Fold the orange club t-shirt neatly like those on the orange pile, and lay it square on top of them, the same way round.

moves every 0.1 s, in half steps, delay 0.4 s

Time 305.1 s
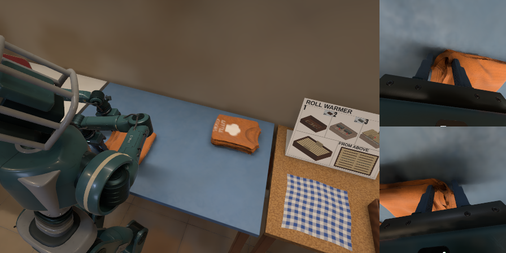C547 R406750440527596507408524532038e461679415 L415750476526597502594475475041e328681464

R500502500500500500496 L500504500500500500496
R503502499 L503504499
L504504500
hold
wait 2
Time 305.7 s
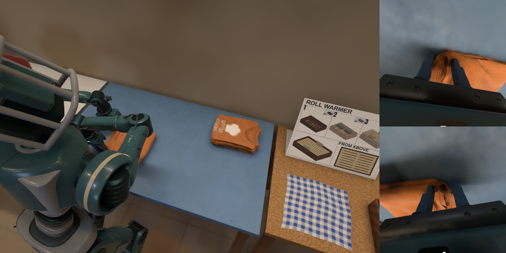C547 R406750440528596507408524532034e461679415 L415751476526596502594475475037e328681464

hold
R503502499500500500497 L503502499500500500496
R504504500500500500493 L503504499500500500490
R505504498 L505504498
R504502497500500500496 L505504498500500500497
R503502499
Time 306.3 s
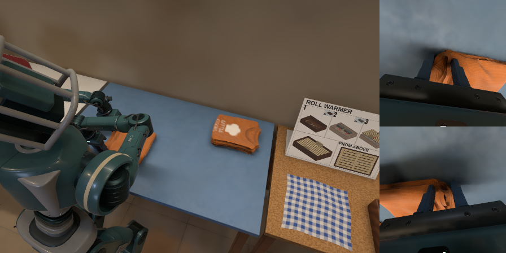C547 R406750439528596507408524532034e461679415 L415751476526597502594475475037e329681464

R504504500500500500496 L503504499500500500496
R505504498 L505502498
R505502498500500500495 L505502498500500500495
R505502498 L505502498
